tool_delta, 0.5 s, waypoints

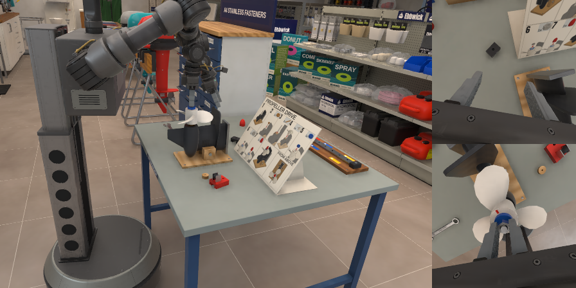R -80 405 1304, -1 100 0, 9 0 -100, 18. L 39 456 1497, 42 91 -3, -7 0 -100, 72. Base. Camera 676, 2 41 91, 100 -6 0

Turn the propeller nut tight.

R501501500501500639482 L500500500 B500500500
